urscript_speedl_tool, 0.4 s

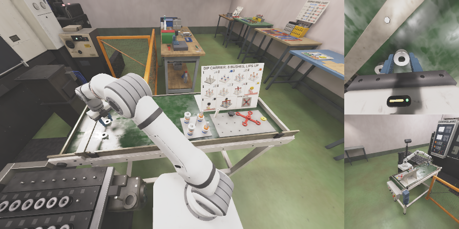R -399 556 439, 1 100 0, 52 0 85, 39. Base. Head -6 48. Camera 597, 0 74 67, 100 0 0

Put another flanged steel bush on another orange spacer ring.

speedl(in_tool([-0.001, 0.000, -0.071, 0.00, 0.00, 0.00]), a=5)
rq_move(187)
set_base([0.000, 0.000, 0.000])
set_head([0.00, 0.00])
